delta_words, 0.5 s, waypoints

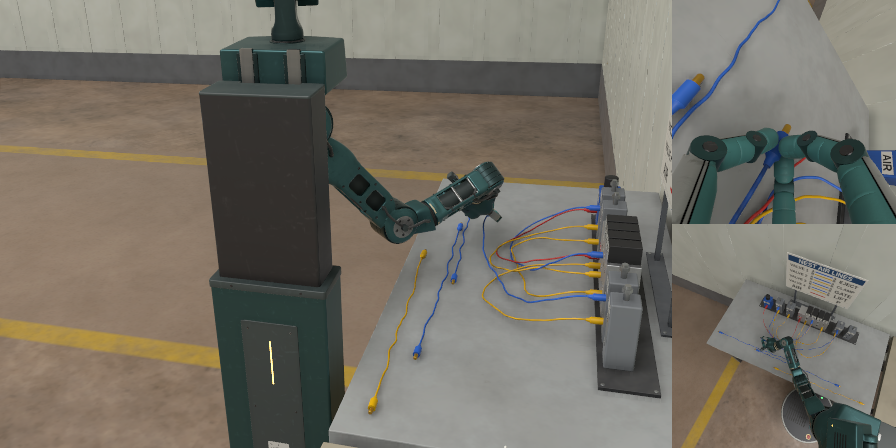R 387 799 1869, 47 55 69, 87 -42 -26, 6, tips 0 -15 152, 4 2 146, -13 8 151. Base. Camera 874, -1 40 91, 100 4 0

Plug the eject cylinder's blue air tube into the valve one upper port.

R right 29 up 49 near 77 tipaway 1 cw 21 tipright 1 close 6t500508496i499499500m510493495
